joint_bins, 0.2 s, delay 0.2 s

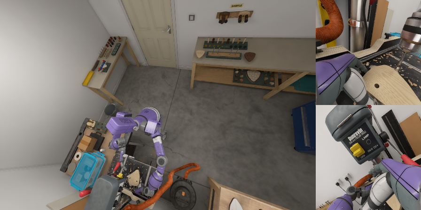R joints 96 12 -43 136 28 -97 122, 436 98 459, 28 90 -34, 96 -28 6, 96, tips 15 -12 123, 21 106 124, 4 107 126, -13 107 122. L joints 113 40 -91 54 140 -58 -15, 641 154 207, -30 -60 -74, -89 45 0, 56, tips 15 2 125, 15 -95 126, 6 -43 74, -10 -40 66. Torso joints 419. Base. Camera 180 548 1553, -30 -31 -90, -30 93 -21

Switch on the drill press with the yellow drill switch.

142 130 127 117 138 133 130 255 128 128 128 128 128 128 128 128 128 128 128 128 128 129 128 129 128 128 128 149 128 128 128 128 128 128 128 128 128 128 128 128 128 128 128 128
